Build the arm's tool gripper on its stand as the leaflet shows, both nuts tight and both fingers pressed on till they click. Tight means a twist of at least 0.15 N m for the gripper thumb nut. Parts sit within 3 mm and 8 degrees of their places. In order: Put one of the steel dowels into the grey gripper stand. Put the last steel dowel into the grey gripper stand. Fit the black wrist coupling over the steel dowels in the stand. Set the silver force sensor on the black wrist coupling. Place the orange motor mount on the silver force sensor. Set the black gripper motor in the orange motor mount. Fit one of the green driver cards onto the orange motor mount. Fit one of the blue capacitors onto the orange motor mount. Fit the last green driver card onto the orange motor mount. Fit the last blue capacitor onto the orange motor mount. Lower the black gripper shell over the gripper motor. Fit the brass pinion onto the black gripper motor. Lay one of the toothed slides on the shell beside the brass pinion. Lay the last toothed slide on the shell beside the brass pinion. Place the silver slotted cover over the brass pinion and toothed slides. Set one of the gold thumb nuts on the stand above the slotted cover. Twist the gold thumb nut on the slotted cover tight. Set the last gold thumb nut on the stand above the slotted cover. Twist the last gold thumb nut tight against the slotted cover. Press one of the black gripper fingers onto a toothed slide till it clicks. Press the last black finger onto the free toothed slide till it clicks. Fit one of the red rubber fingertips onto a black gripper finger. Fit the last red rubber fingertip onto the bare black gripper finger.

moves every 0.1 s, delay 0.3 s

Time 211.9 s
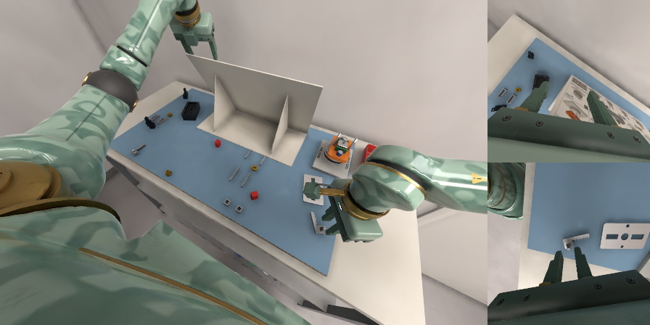C552 R551604280499600500501500600023e613526247 L463555409507588547599499487074e428547334 E530552

L477500501
L490506499
L497514499500499500500
R500500500 L499527500
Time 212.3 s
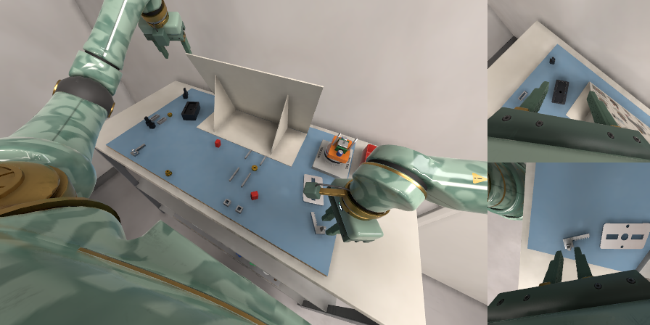C552 R551603280499600500501500600023e613526247 L443555411505586550600499493074e416549330 E530552

L500538500
L500546499
L500550499
L500552499
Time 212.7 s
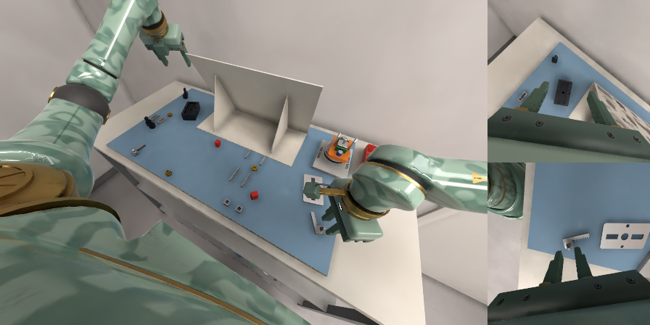C552 R551604281499600500501500600023e612526247 L441563411504586550600499494074e412552328 E530552

L500551499
L500547499
L500541499
L500530499
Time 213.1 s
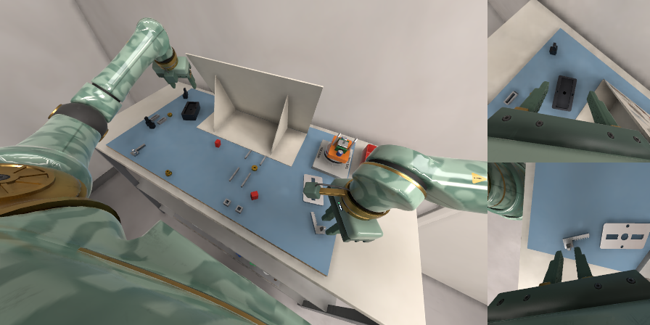C552 R551604281499600500501500600023e612526247 L441585411504587550600499494074e408560323 E530552

L500519499
L500508500
hold
hold
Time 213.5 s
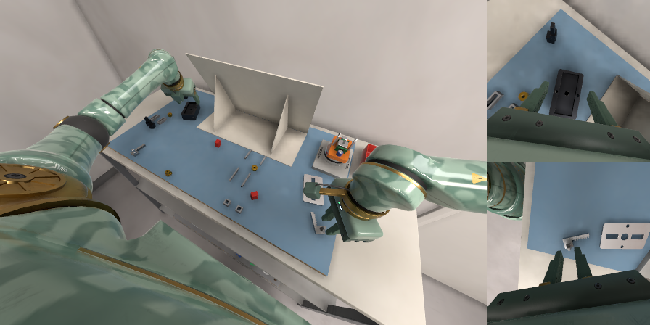C552 R551604280499600500501500600023e613526247 L441600411504586550600499494074e407565320 E530552

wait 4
L501499499
hold
hold
hold
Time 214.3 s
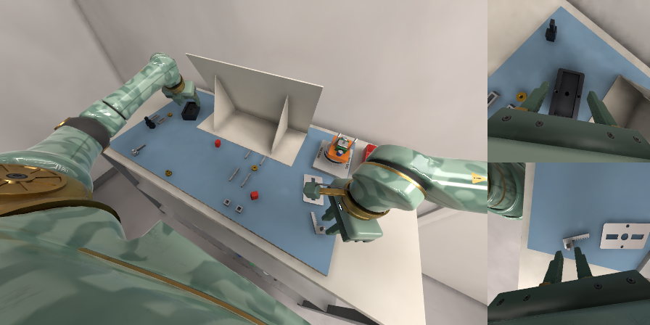C552 R551604281499600500501500600023e612526247 L441602411504586550600499494074e407566320 E530552

L500506500
L500513500
L500518499
L499517499
L499511499
